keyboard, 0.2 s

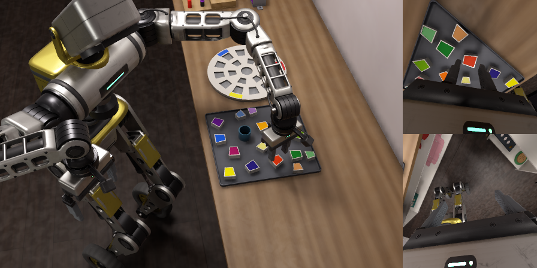R -262 880 531, 0 100 0, -52 0 -85, 110. L 206 1112 813, 0 100 0, -84 0 -55, 41. Base. Camera 1172, -2 78 63, 100 3 0

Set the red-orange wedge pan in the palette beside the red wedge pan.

L> f18
